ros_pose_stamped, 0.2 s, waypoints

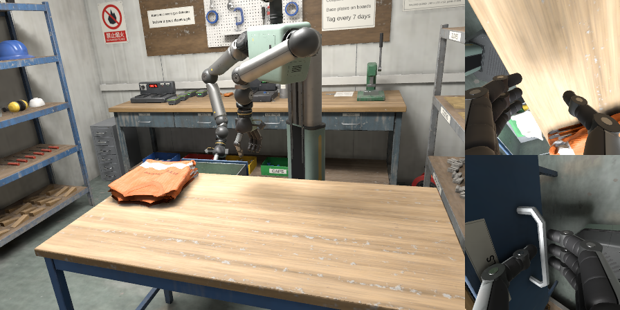R 327 -256 687, 44 40 -80, -61 -53 -59, 15, tips 0 -17 145, 23 15 147, 0 15 147, -23 15 147. L 420 261 964, 1 0 -100, 96 27 1, 60, tips 0 40 145, 23 -38 146, 0 -38 147, -23 -38 147. Base. Camera 1150 1486 1449, -45 -83 -33, -87 50 -8
right_pose: {position: {x: 0.3273, y: -0.2558, z: 0.6871}, orientation: {x: -0.866, y: 0.391, z: -0.126, w: 0.286}}
right_gripper: {position: 0.0147}
right_thumb: {thumb_x: 0.0000, thumb_y: -0.0171, thumb_z: 0.1454}
right_index: {index_x: 0.0230, index_y: 0.0146, index_z: 0.1467}
right_middle: {middle_x: 0.0000, middle_y: 0.0152, middle_z: 0.1468}
right_ring: {ring_x: -0.0230, ring_y: 0.0147, ring_z: 0.1466}
left_pose: {position: {x: 0.4205, y: 0.2606, z: 0.9640}, orientation: {x: 0.605, y: 0.796, z: 0.002, w: 0.002}}
left_gripper: {position: 0.0595}
left_thumb: {thumb_x: 0.0000, thumb_y: 0.0397, thumb_z: 0.1452}
left_index: {index_x: 0.0230, index_y: -0.0376, index_z: 0.1464}
left_middle: {middle_x: 0.0000, middle_y: -0.0375, middle_z: 0.1465}
left_ring: {ring_x: -0.0230, ring_y: -0.0377, ring_z: 0.1467}
base: {forward: 0.0000, left: 0.0000, turn_left: 0.000}

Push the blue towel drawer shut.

right_pose: {position: {x: 0.3275, y: -0.2557, z: 0.6871}, orientation: {x: -0.866, y: 0.391, z: -0.126, w: 0.286}}
right_gripper: {position: 0.0000}
right_thumb: {thumb_x: 0.0000, thumb_y: -0.0001, thumb_z: 0.1384}
right_index: {index_x: 0.0230, index_y: 0.0056, index_z: 0.1437}
right_middle: {middle_x: 0.0000, middle_y: 0.0072, middle_z: 0.1438}
right_ring: {ring_x: -0.0230, ring_y: 0.0067, ring_z: 0.1436}
left_pose: {position: {x: 0.4205, y: 0.2606, z: 0.9639}, orientation: {x: 0.605, y: 0.796, z: 0.002, w: 0.002}}
left_gripper: {position: 0.0599}
left_thumb: {thumb_x: 0.0000, thumb_y: 0.0395, thumb_z: 0.1452}
left_index: {index_x: 0.0230, index_y: -0.0373, index_z: 0.1465}
left_middle: {middle_x: 0.0000, middle_y: -0.0372, middle_z: 0.1466}
left_ring: {ring_x: -0.0230, ring_y: -0.0374, ring_z: 0.1468}
base: {forward: 0.0001, left: 0.0000, turn_left: 0.000}
